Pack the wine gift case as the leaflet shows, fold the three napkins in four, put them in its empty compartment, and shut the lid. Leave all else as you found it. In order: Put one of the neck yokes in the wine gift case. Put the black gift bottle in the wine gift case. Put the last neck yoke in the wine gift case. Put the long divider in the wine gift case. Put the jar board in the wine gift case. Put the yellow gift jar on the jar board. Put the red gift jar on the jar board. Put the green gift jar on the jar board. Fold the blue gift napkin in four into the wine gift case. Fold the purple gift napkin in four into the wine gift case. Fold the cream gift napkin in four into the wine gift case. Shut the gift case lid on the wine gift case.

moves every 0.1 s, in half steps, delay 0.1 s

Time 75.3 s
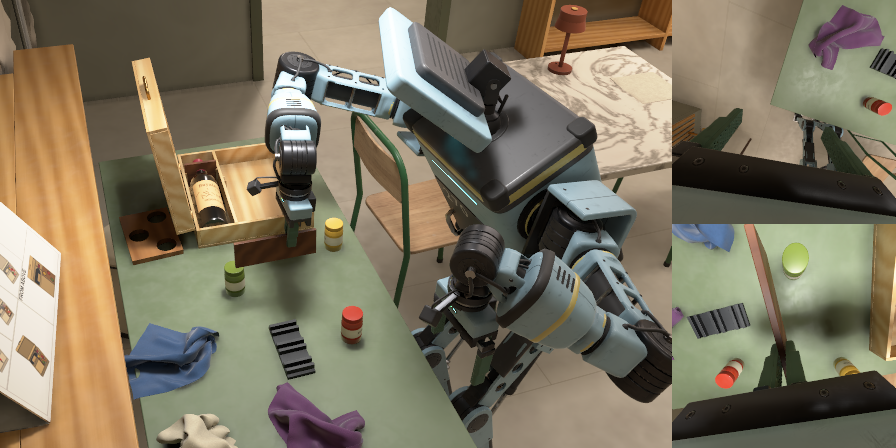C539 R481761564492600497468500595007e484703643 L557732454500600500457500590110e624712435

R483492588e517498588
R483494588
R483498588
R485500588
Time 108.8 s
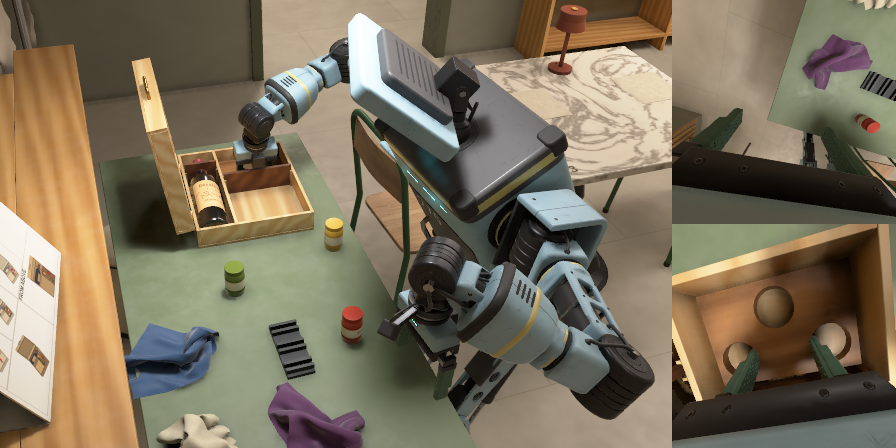C539 R453797670492597523596501530074e516722702 L541733446500600500457500590110e608712428

hold
hold
hold
hold
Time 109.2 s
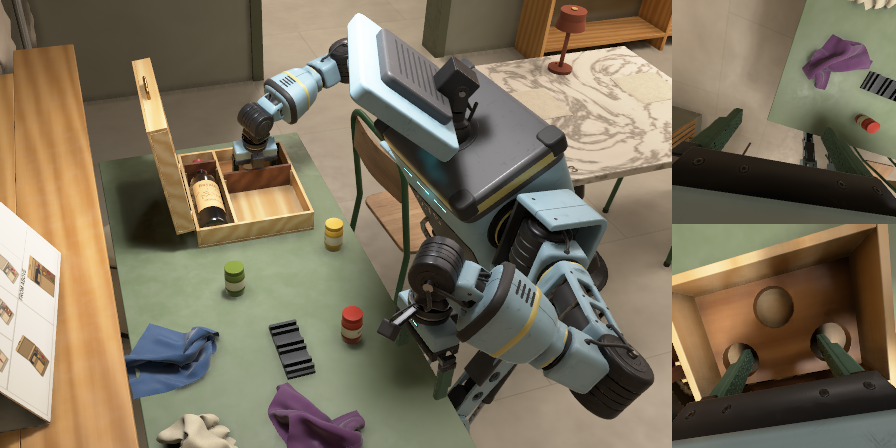C539 R453797670493597523596500529088e516722702 L541732446500600500457500590110e608712428

hold
R500480498
R502458498
R502438496
R504428494500498500500
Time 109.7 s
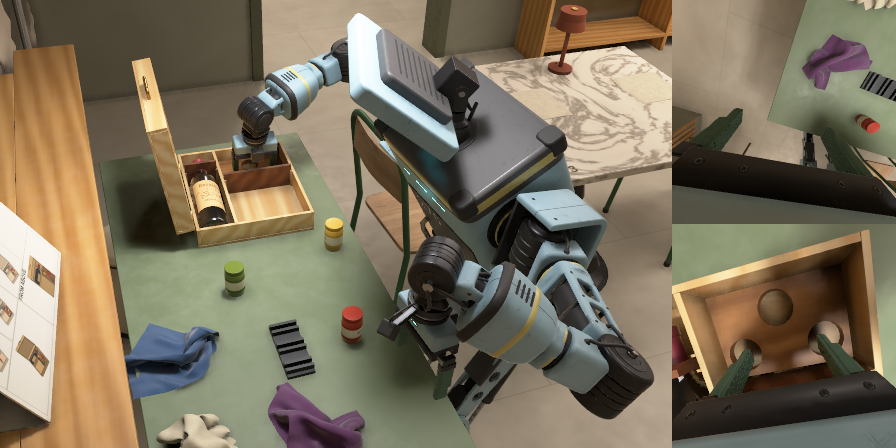C539 R453789670493597523596500529088e518721702 L541732446500600500457500590110e608712428

R506428488500496498500e506504502 Le500500498
R508438480498492496500
R508456474494484494500
R510474470492476492500
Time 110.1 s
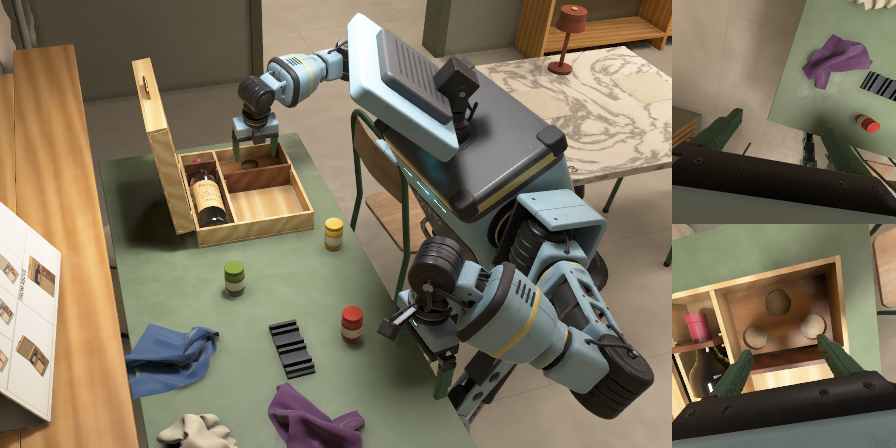C539 R455775666494598520593499536088e519722703 L541732446500600500457500590110e608712428

R512484468492472490500
R514486464490470490497
R514488462490470490500
R514488462490470490500
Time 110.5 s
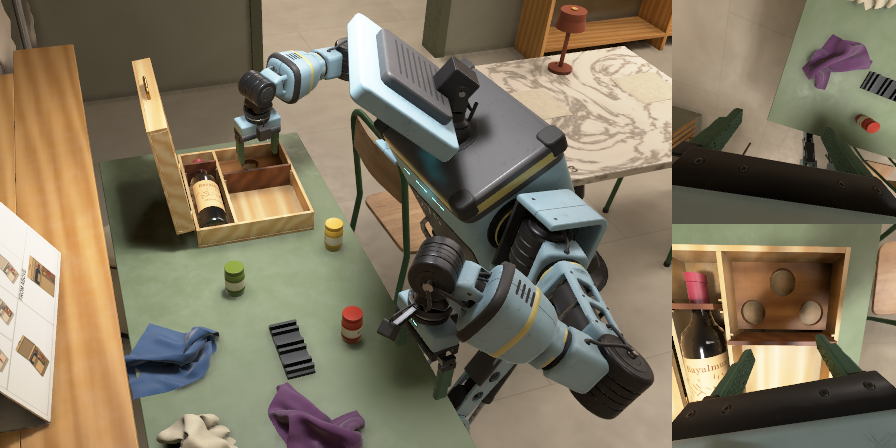C539 R458772658497599512583495556085e517721702 L541732446500600500457500590110e608712428

R516488462490470490500
R516488462490472490500
R514488462490472490500
R514488462490470488497
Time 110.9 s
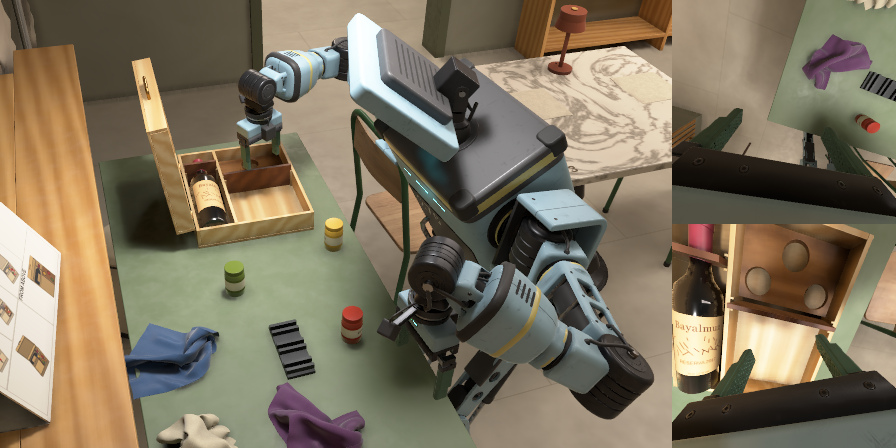C539 R461769650503600505567494574085e514721701 L541732447500600500457500590110e608712428

R516488462490470488500
R516488462490470490500
R516488462490472490500
R516488462490472490500
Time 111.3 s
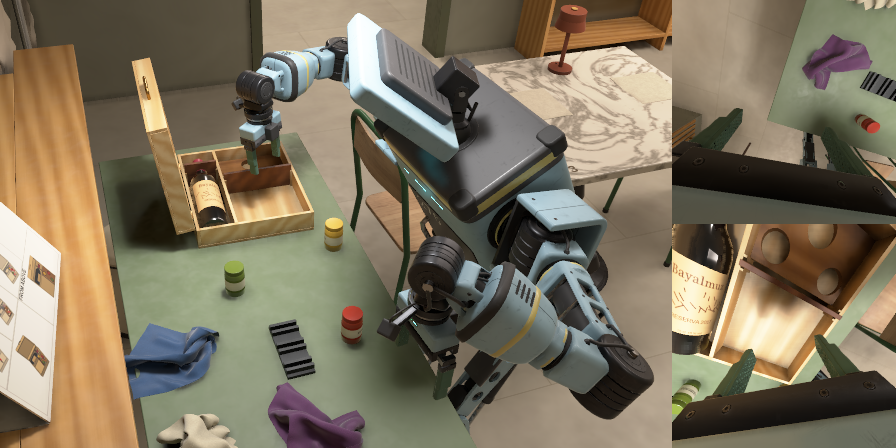C539 R465767641511599499548495587082e510720699 L541732447500600500457500590110e608712428

R518490464490472490500
R520490464490470490497
R528494460492470488500
R536498454494472488500
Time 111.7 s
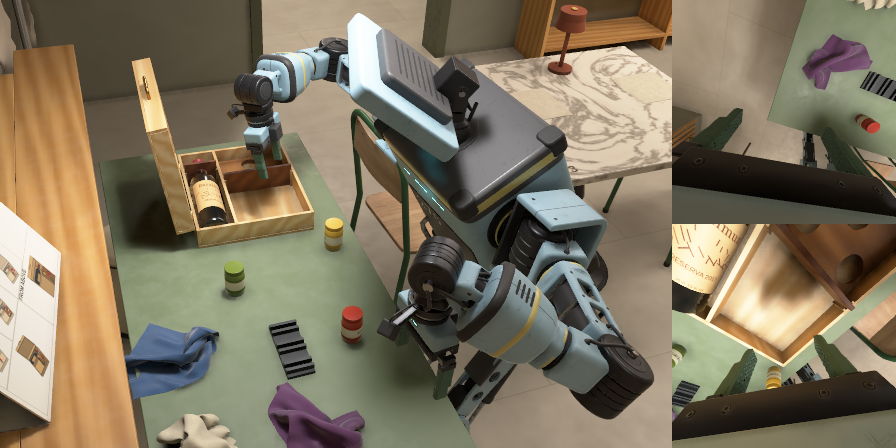C539 R469765633519598496527499596079e505719696 L541732447500600500457500590110e608712428

R550504448496470488500e470492482
R562510445498470488497e466490478
R566514445500472488500e460492472
R568514445500470486500e456494466
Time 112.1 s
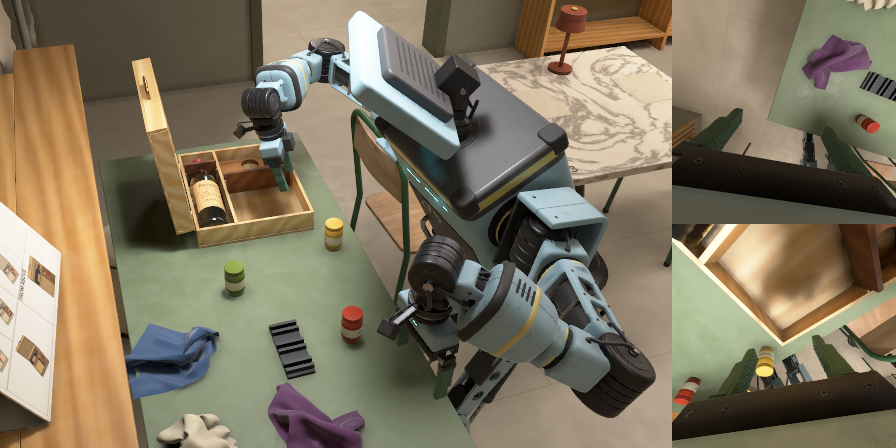C539 R482767621529596500505498600076e498718691 L541733446500600500457500590110e608712428

R569514443500470486500e452494462
R566514445500470488496e448494450
R566514447500470486500
R562516449500472486500
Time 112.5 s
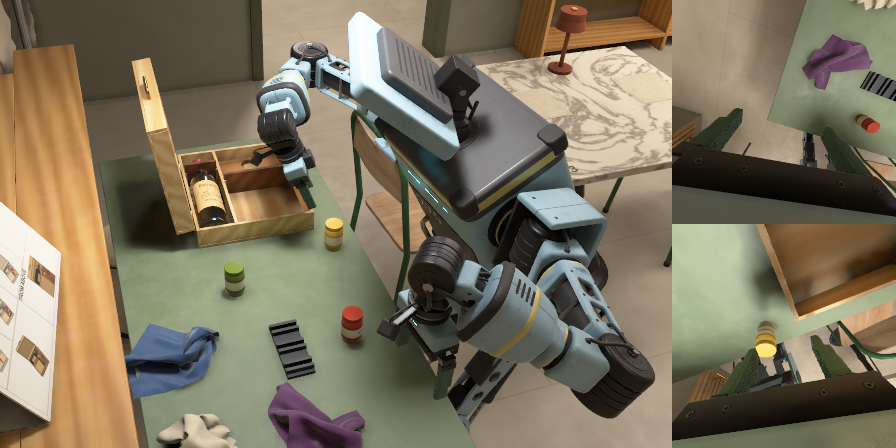C539 R497770609537592509481498598072e487717680 L541732446500600500457500590110e608712428

R550524458498480490500
R536530472498488494500
R522532486
R510530494
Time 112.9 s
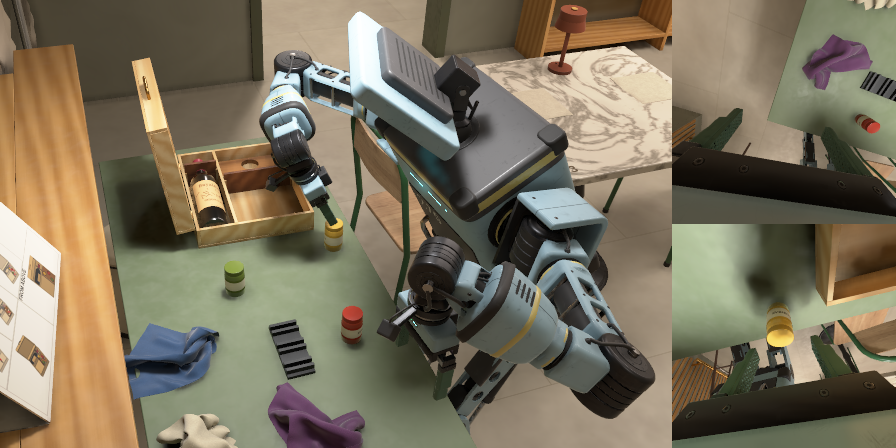C539 R505776602541591513471500596072e480719672 L541733446500600500457500590110e608712428

R504518498
hold
hold
hold
R502504500500498500497
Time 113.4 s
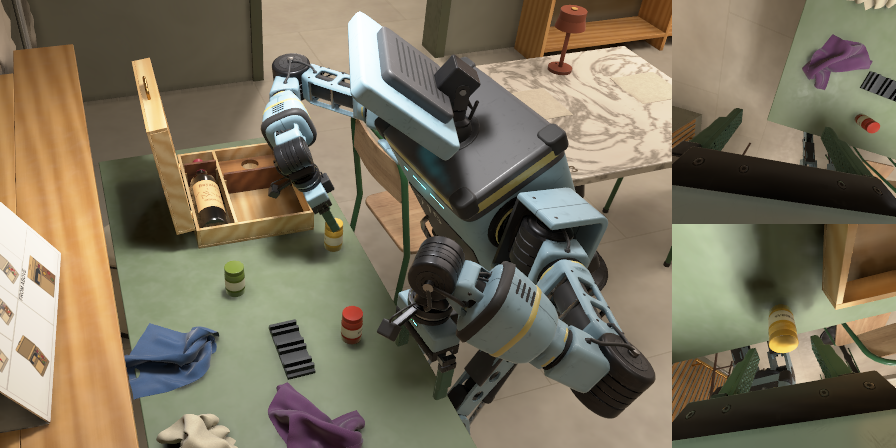C539 R506778601541591512471500596072e480720671 L541732446500600500457500590110e608712428

R502512500500498500494
R504518500500500500500
R506522502500500500497
R508526502500500500500
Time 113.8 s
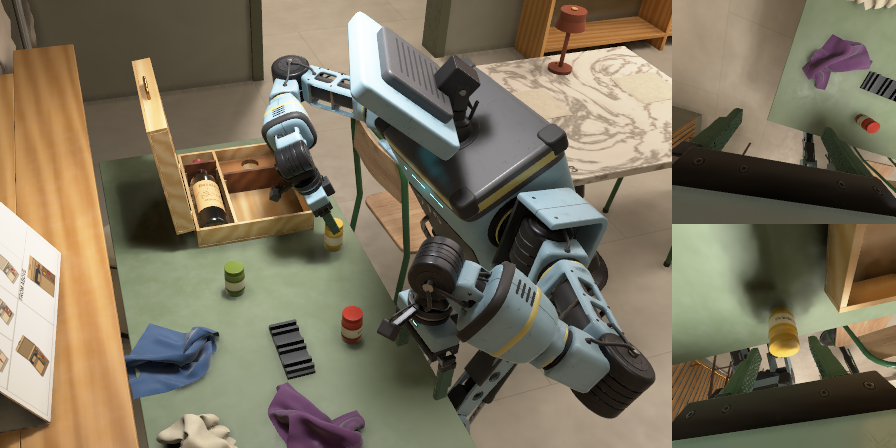C539 R507782602541591513470500595063e479722671 L541732446500600500457500590110e608712428

R508526500
R506518500e498500498
R504510500
R502504500
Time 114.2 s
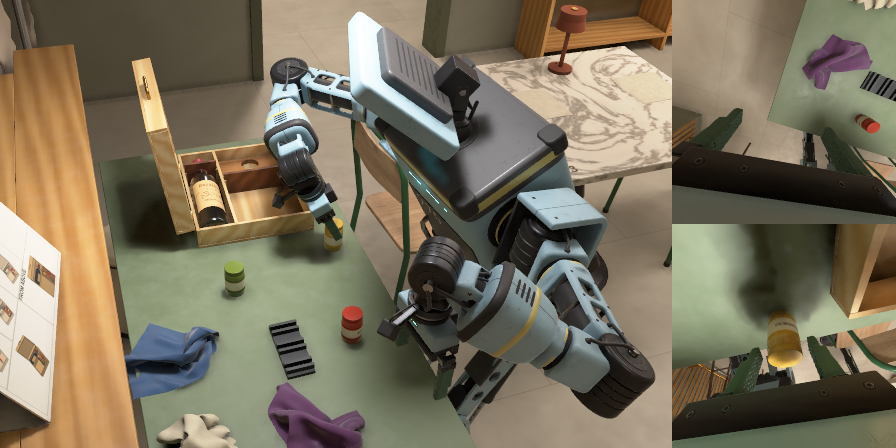C539 R508786602540591513470500595063e479723670 L541733446500600500457500590110e608712428

hold
hold
R498500500500500500460
R498500500500500500460
R500500500500500500460
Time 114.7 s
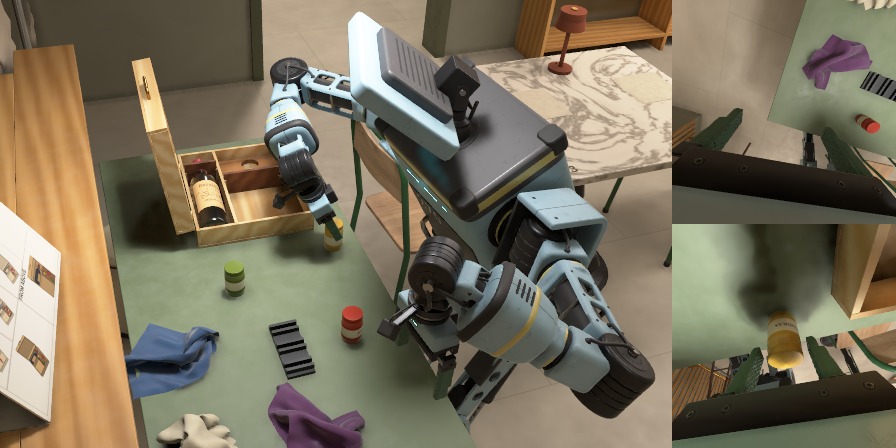C539 R508786602540591513470500595046e479723670 L541732446500600500457500590110e608712428

R500500500500500500490
R500500500500500500490
R500500500500500500490
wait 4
R500480500
R498458500
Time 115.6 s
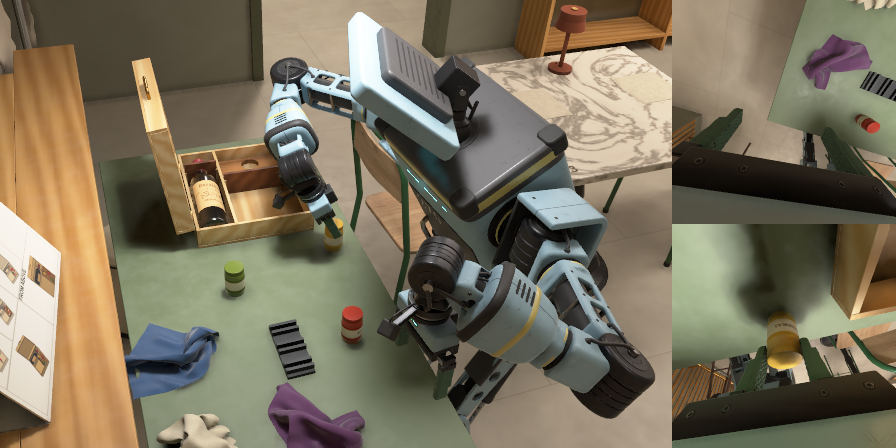C539 R508785602541591513470500595044e479722671 L541733447500600500457500590110e608712428

R494436498
R488424500
R472430514
R456446532
